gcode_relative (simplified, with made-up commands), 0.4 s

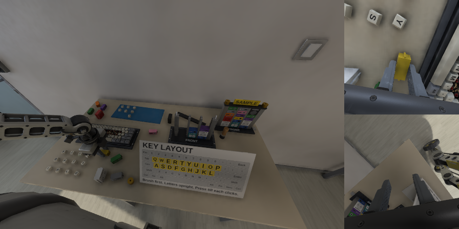R 300 -380 260, 0 0 -100, -94 34 0, 44. L 298 416 21, 0 0 -100, 99 15 0, 24. Base. Head 14 45. Camera 119 20 557, 69 18 -71, 25 -97 0

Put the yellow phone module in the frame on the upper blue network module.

T2 G91 G1 X0.0 Y0.0 Z5.5 A0.0 B0.0 C-0.2 S0.0
